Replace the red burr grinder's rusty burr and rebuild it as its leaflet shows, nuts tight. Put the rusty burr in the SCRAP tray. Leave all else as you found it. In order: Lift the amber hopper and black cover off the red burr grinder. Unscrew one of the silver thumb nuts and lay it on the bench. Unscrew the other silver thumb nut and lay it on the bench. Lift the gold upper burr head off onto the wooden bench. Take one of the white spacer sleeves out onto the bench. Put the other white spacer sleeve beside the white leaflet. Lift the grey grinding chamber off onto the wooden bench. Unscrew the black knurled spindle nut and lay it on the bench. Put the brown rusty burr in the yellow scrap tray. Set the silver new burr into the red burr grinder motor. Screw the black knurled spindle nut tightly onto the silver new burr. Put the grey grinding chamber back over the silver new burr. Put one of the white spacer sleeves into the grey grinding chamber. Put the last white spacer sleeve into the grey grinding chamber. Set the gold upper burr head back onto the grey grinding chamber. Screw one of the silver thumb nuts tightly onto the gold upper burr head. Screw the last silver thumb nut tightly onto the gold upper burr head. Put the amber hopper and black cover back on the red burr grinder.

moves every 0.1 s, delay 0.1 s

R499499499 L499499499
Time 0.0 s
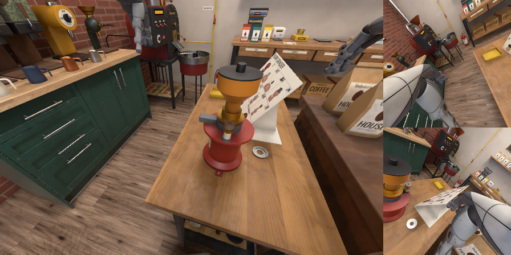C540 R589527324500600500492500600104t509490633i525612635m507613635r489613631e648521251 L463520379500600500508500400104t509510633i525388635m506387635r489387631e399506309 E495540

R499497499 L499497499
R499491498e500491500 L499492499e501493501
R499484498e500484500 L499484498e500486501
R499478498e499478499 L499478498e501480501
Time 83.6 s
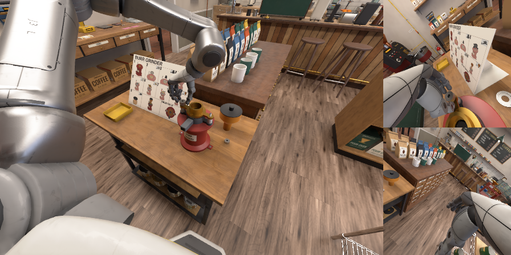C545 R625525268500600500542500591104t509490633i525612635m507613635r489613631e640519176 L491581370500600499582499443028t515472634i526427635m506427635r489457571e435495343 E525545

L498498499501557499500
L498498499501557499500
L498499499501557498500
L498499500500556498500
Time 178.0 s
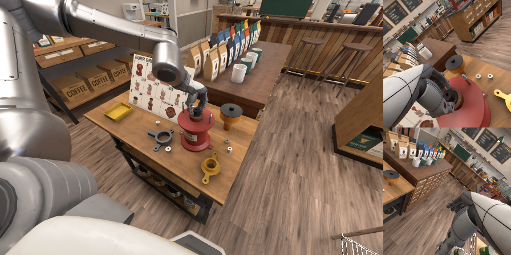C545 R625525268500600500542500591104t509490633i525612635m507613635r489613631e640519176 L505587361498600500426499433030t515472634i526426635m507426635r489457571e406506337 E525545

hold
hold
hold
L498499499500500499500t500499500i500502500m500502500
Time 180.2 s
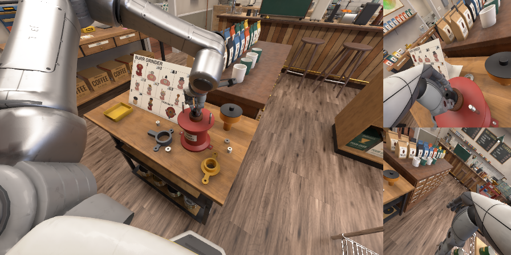C545 R625525268500600500542500591104t509490633i525612635m507613635r489613631e640519176 L505588361501600500551499414017t516466634i526433635m507433635r489455561e443500346 E525545

L500499500500445501500t501479493i498511497m499511496e536511508
L500500500500446501500t501480494m499510496
L500500500499446500500t501481494i498510497e522507503
L499500500499446500500t501482494
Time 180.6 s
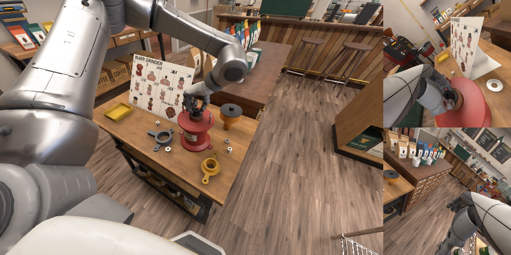C545 R625525268500600500542500591104t509490633i525612635m507613635r489613631e640519176 L505588361500600501595500469017t516466634i526433636m506433636r489453560e452503349 E525545

L499500500500446500500t500483495i498510497m500509497e505512505
L499500500500446499500t500484495
L498499500500446499500t500483495
L498498500499446499500t500484495i498510497m500509496e480513506
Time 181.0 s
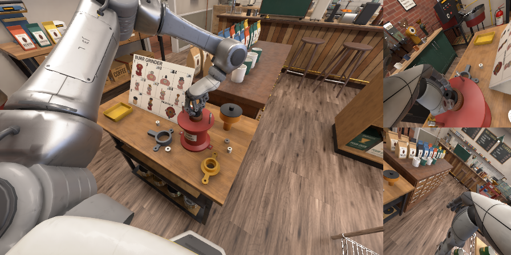C545 R625525268500600500542500591104t509490633i525612635m507613635r489613631e640519176 L505588362500600501588500548017t516466634i526433636m507433636r489453560e454507350 E525545

L498497500499445499500t500484495i498509497
L498496500500447499500t500485495m500508496
L498496500500456499500t500485495
L498496500499467498500t500484495
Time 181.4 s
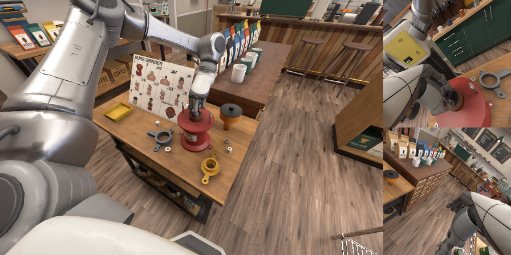C545 R625525268500600500542500591104t509490633i525612635m507613635r489613631e640520176 L505587362499600501526500597017t516467634i526433636m507433635r489453560e443511351 E525545

L498498500499482498500t501480494i499510497m499509497
L499499500500494499500t501477492i498511496m499510496
Lt501477492
Lt501478492
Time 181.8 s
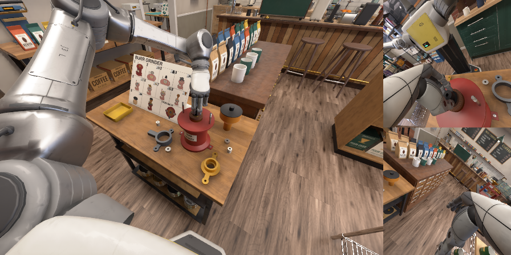C545 R625525268500600500542500591104t509490633i525612635m507613635r489613631e640519176 L505586362500600500495500600017t516467634i526434636m506433635r489453560e436512351 E525545

L498498499t500479493
L498493499t500478492i498512496m500511495
L497488497500498500500t500478492
L492488488500492500500t500478492
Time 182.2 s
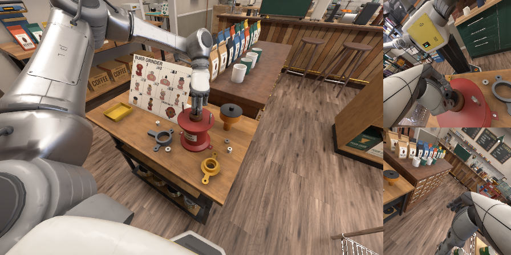C545 R625525268500600500542500591104t509490633i525612635m507613635r489613631e640519176 L505584362500600500495500600017t516466634i526433636m506433635r489453560e435510350 E525545

L484491477500486500500t500478492
L473495463500479500500t500478492
L466500453500473499500t500478493
L465513451499471499500t500478493
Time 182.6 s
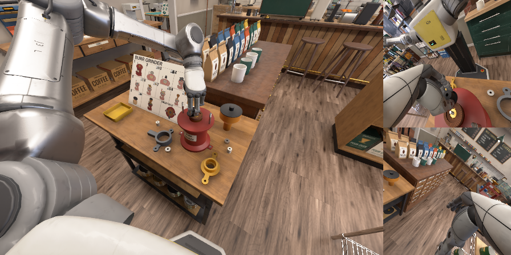C545 R625525268499600500542500591104t509490633i525612635m507613635r489613631e640520176 L498582352499600501475499597017t516466634i526433636m506433635r489453560e421507345 E525545

L469528456499472499500t500478493
L478545469499476500500t500479493m500510496
L488556482499481500500t500480493i498511496
L495562492499485499500t499481493m500509496
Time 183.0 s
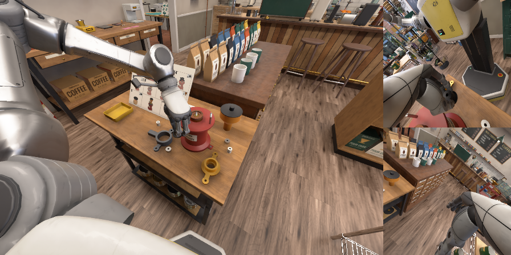C545 R625525268500600500542500591104t509490633i525612635m507613635r489613631e641519177 L486597334499600501436499577017t516467634i526433635m507433635r489453560e398514336 E525545

L498563497499488499500t499481494i498510497
L498558498500491499500t499480493
L498549499500493499500t500477492i498511496m500510495
L498534499501496499500t500477492i498512496
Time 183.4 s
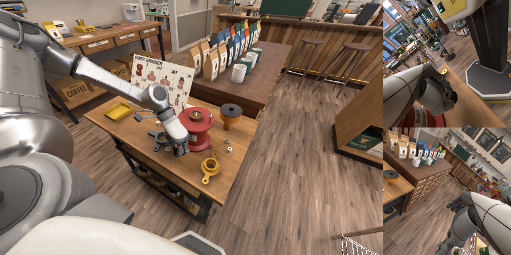C545 R625525268500600500542500591104t509490633i525612635m507613635r489613631e640519176 L485620333499600499425500566017t516467634i525433636m507433635r489453560e399523340 E525545

L499520499501498500500t500477492m499511496
L500508499t500476492m499511496
Lt500476492i498512496
L499500499t500476492
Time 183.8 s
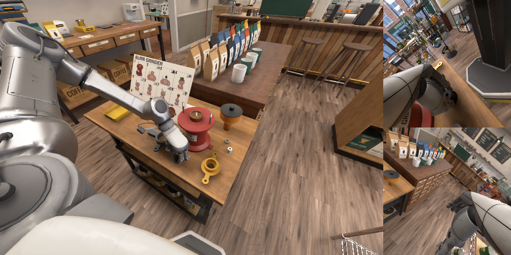C545 R625525268500600500542500591104t509490633i525612635m507613635r489613631e640519176 L485630333499600500422499563017t516467634i526433635m506433635r489453560e401529342 E525545

Lt499478492
Lt499483495i499509498m500508497
Lt500494498i500503499m500503499
L500499499500499499500t500501500i499500500m500499500
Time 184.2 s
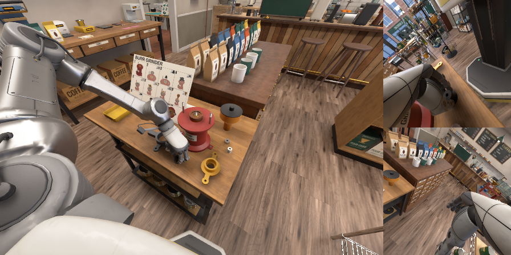C545 R625525268500600500542500591104t509490633i525612635m507613635r489613631e640519176 L485631333499600500422499563017t516466634i526433636m507433636r489453560e401529342 E525545

Li499499500
Lm500499500
Lt500500499i500499500
L499499500t500502500i500497500m500497500
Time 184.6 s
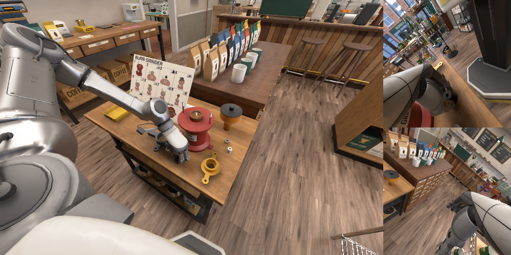C545 R625525268500600500542500591104t509490633i525612635m507613635r489613631e640519176 L485631333500600500422500562021t515469634i525432636m507431636r489453560e400529342 E525545

Lt499506500i500492499m500492499r500501503
L499498499t498510500i500490499m500489499r500501506
L499492499t498511500i500489500m500489500r500501506
L500482499500501500500t498510500i500490500m500490500r500501506
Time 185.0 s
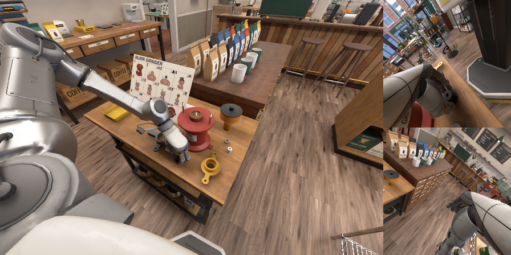C545 R625525268500600500542500591104t509490633i525612635m507613635r489613631e640519176 L485630333500600500422500562034t514474634i525424635m507424635r489454564e400529342 E525545

L500466499t498510500i500490500m500490500r500502505
L499452499t498510500i500490500m500490500
L500445500500502501500r500501502
L502441502500505501500
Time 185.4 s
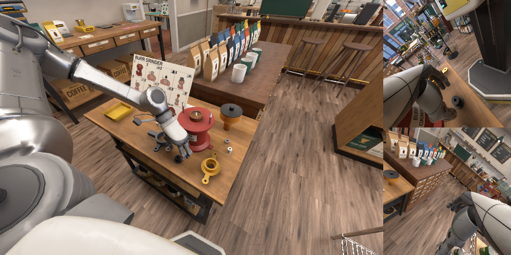C545 R625525268500600500542500591104t509490633i525612635m507613635r489613631e640519176 L485614333500600500423500563064t512489634i526409635m507409635r489456571e395519336 E525545

L505440507499511500500t500501500
L508443513499518500500e516480503
L514451522500531501500e538481518
L520461529500542501500e557487530
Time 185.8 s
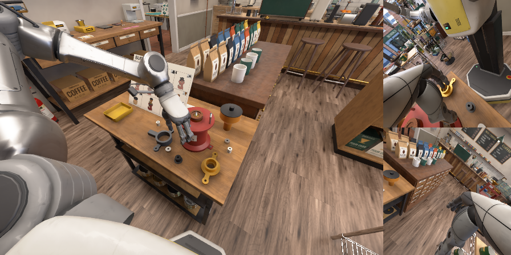C545 R625525268500600500542500591104t509490633i525612635m507613635r489613631e641519176 L487591336500600500434500575067t512491634i525408635m507407635r489457571e397512334 E525545

L524477533499549501500e570494535
L525491534500552501500e576499532
L525497534500552501500e576504526
L523500531501548501500e570505518
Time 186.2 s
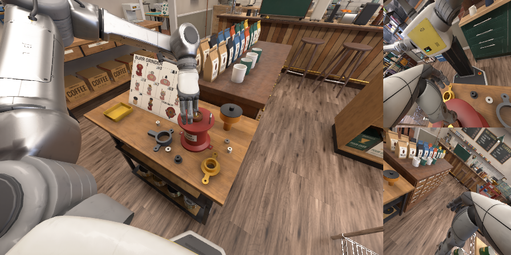C545 R625525268500600500542500591104t509490633i525612635m507613635r489613631e640519176 L497580352501600500507500600067t512491634i525408635m507407635r489457571e431509349 E525545

L517506523501537501500
L511512514501525501500
L504519507501513500500
L500522502
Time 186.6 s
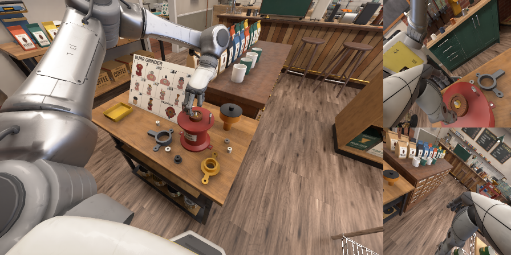C545 R625525268500600500542500591104t509490633i525612635m507613635r489613631e640519176 L504583361500600499553500585067t512491634i525408635m507407635r489457571e446513352 E525545

L499520500
L499516500
L499509499
hold
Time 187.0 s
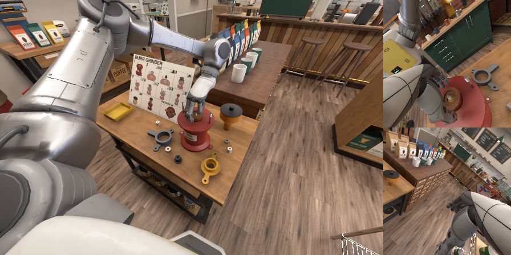C545 R625525268500600500542500591104t509490633i525612635m507613635r489613631e640519176 L504591361500600500554500584067t512491634i525408635m507407635r489457571e447516353 E525545

hold
hold
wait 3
L498499500
hold
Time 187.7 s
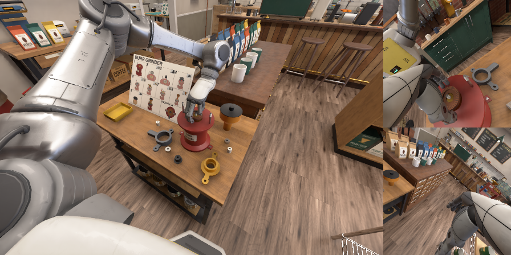C545 R625525268500600500542500591104t509490633i525612635m507613635r489613631e640519176 L504592361500600500554500584067t512491634i525408635m507407635r489457571e446516354 E525545

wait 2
Lt501497500i500503500m500503500
Lt501495500i500505500m500505500
Li500505500m500505500
Lt501495500i500505500m500505500
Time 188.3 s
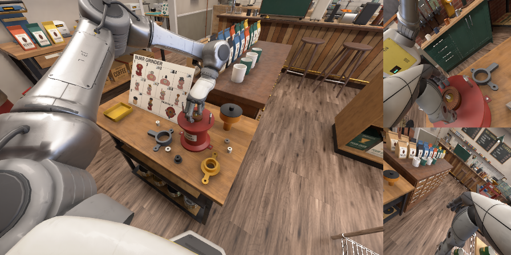C545 R625525268500600500542500591104t509490633i525612635m507613635r489613631e640519176 L504592361500600500554500584062t512489634i525410635m507410635r489457571e446516354 E525545

Lt501496500i500505500m500505500
Lt500501500i500505500m500505500
Li500505500m500505500
Lt500498500i500501500m500501500
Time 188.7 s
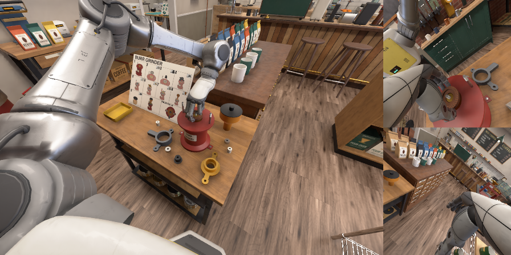C545 R625525268500600500542500591104t509490633i525612635m507613635r489613631e640519176 L504592361500600500554500584054t512487634i526417635m507416635r489457571e446516354 E525545

Lt501491500i500501500m500501500r500500499
Lt501486499i500502500m500502499r500500497
L499496499t501488499i500503500m500504499
L499489499t501489499i499506499m500506499r500500497
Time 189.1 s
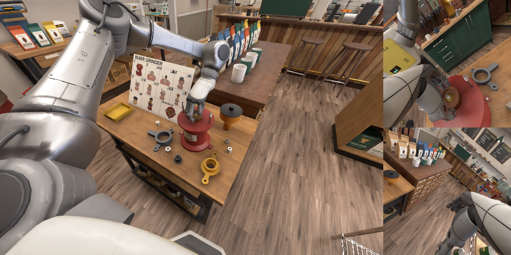C545 R625525268500600500542500591104t509490633i525612635m507613635r489613631e640519176 L504592361500600500554500584051t513484634i526417636m507416636r489457569e446516353 E525545

L498480499t501489499i499507499r500500497
L498474499t501490499r500500497
L498472499t501489498r500500497
L498474500t501489498r500499497
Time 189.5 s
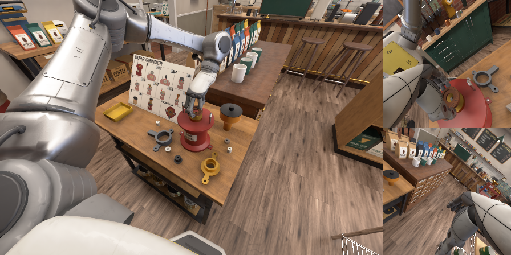C545 R625525268500600500542500591104t509490633i525612635m507613635r489613631e640519176 L504584361500600500554500584051t513484634i526417636m507417636r489457566e446513352 E525545

L490479504500502500500t501489499r500499497e497490496
L476486510500503500500t501489499r500499497e488492496
L462491517500504500500t501489499r500499498e478496496
L450495522500506500500t501489499e471499495
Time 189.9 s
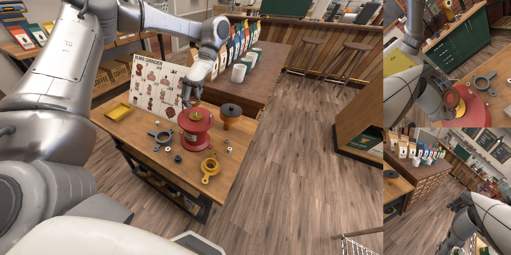C545 R625525268500600500542500591104t509490633i525612635m507613635r489613631e640519176 L499575364501600500556500583051t513484634i526417636m507417636r489456562e441508350 E525545

L443497524500506501500t501489499r500498499e471494492
L442498525500506501500t501489499e473492490
L443498525501506501500t501489499e474497491
L442499525501507501500t501489499e473501492
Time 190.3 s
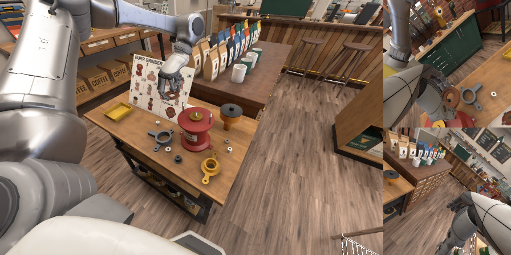C545 R625525268500600500542500591104t509490633i525612635m507613635r489613631e640519176 L474574376501600499564500577051t513484634i526417636m507417636r489453560e425506346 E525545

L442499525500507501500t500489499e476503493
L442500525500506501500t500489499e479503493
L442500525501506501500t500489499
L442499525501507501500t500489499
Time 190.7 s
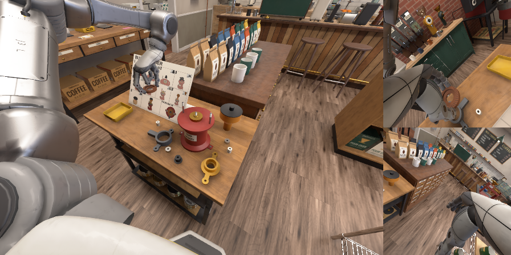C545 R625525268500600500542500591104t509490633i525612635m507613635r489613631e640519176 L449574387501600499571500570051t513484634i526418636m507417636r489453560e414507342 E525545

L442499525501507501500t500489499i500505499
L443500525501506501500t500489499
L443500526501506501500t500489499
L443502526501507501500t500489499e495505499
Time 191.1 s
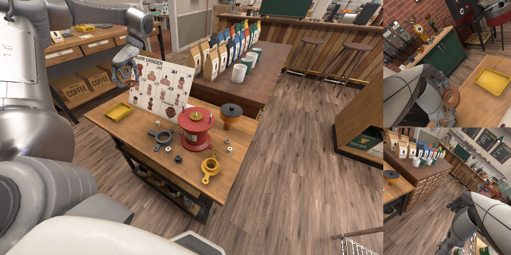C545 R625524268500600500542500591104t509490633i525612635m507613635r489613631e640519176 L428574397501600499577500564051t513484634i526418635m507417636r489453560e409509340 E525545

L443506525502507501500t500489499e497507502
L444512524502507501500t500489499m500506498e497514505
L449523522501507501500t501489499
L457535519501506501500t501489499
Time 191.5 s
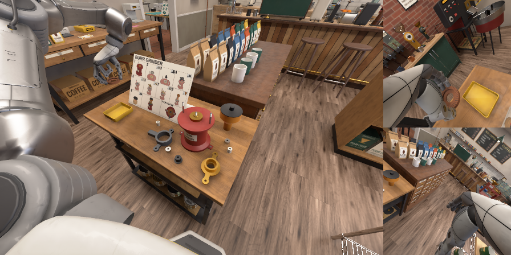C545 R625524268500600500542500591104t509490633i525612635m507613635r489613631e640519176 L403577408502600499583499556051t513484634i526418635m507417636r489453560e406513340 E525545

L470547514502505502500t501488499m500505499
L485556507502504501500t501488499
L494558502502504501500t501489499
L498556499
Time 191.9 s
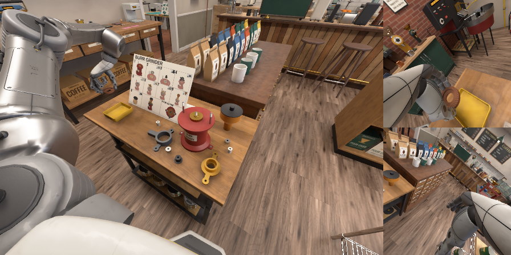C545 R625524268500600500542500591104t509490633i525612635m507613635r489613631e641519176 L390597414501600499587500550051t513484634i526418635m507417635r489453560e406525344 E525545

L501547499501502500500
L501532499
L500517499
L500505498
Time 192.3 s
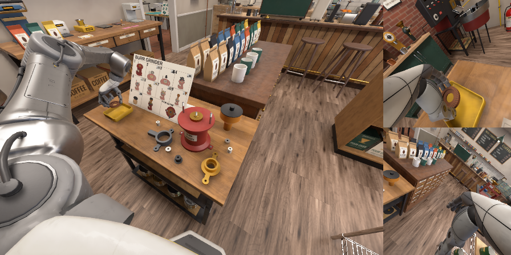C545 R625524268500600500542500591104t509490633i525612635m507613635r489613631e641519176 L389618415500600499588500547051t513484634i526418635m507417635r489453560e407536347 E525545

hold
hold
hold
hold
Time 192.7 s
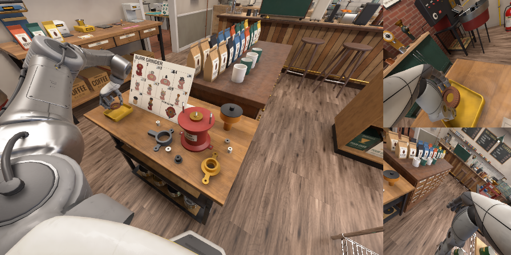C545 R625524268500600500542500591104t509490633i525612635m507613635r489613631e640519176 L389619415500600500588500547051t513484634i526418635m507417635r489453560e407536347 E525545

L501499499
L502498499
hold
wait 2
L502505498500501500500
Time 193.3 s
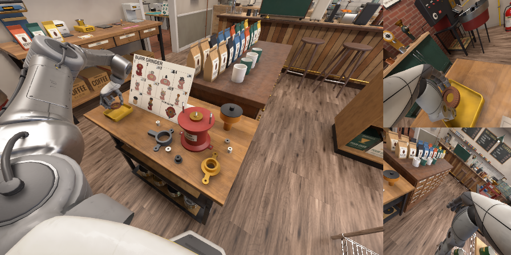C545 R625524268500600500542500591104t509490633i525612635m507613635r489613631e640519176 L390619415500600500588500547051t513484634i526418635m507417635r489453560e407536347 E525545

L503512497500502500500
L502518497
L501520498500501500500
L500518498
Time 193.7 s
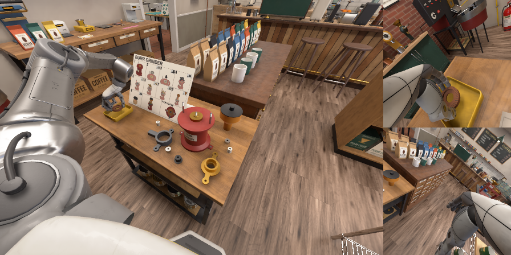C545 R625524268500600500542500591104t509490633i525612635m507613635r489613631e640519176 L390626414500600499589500546051t513484634i526418635m507417635r489453560e408540348 E525545

L500513498
L500506498
hold
hold
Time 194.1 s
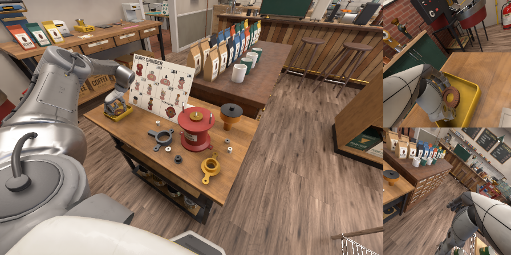C545 R625524268500600500542500591104t509490633i525612635m507613635r489613631e640519176 L390631414500600499589500545051t513484634i526418635m507417635r489453560e408542348 E525545

hold
Lt501494500i499503500m500503500
L500500499501499500500t500499500i500500501m500501500
Lt500501500i500499500m500499500
Lm500499500
Li500498500m500499500
